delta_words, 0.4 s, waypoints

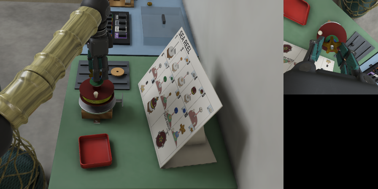R -110 701 895, 0 100 0, -35 0 94, 49. Camera 881, 4 67 74, 100 -6 0

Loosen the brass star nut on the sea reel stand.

R left 1 up 1 tipaway 0 open 14
